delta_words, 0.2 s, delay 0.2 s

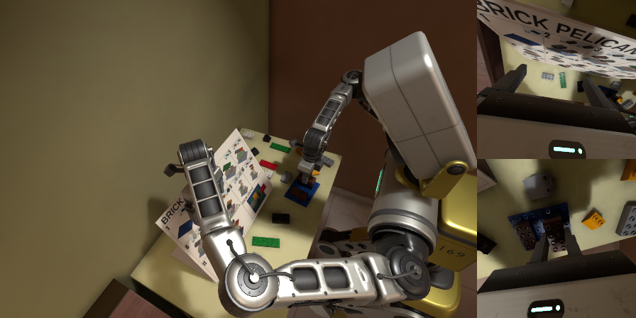R 205 801 619, 0 100 0, 58 0 81, 30. L -134 611 392, 0 100 0, 49 0 87, 110. Base. Camera 851, -6 73 68, 100 8 0

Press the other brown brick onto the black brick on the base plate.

R down 4 close 10 B500500500
